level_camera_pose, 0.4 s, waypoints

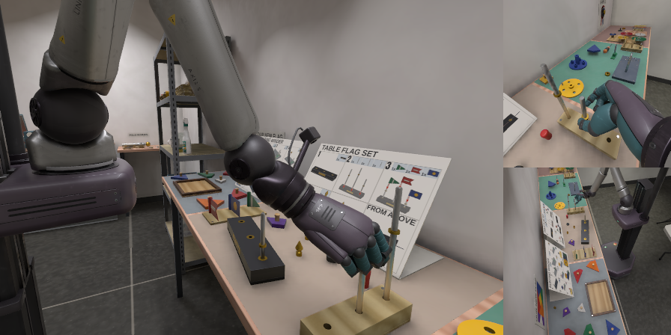R 179 209 359, 50 78 38, 61 0 -79, 16, tips 15 26 124, 15 69 125, 6 43 74, -10 40 66, -21 39 60. Base. Camera 353, 0 19 98, 100 0 0
R545552340550578538561500421016t500500500i500500500m500500500r500500500l500500500 B500500500

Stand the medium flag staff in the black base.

R545552340550578538561500421008t500506500i500494500
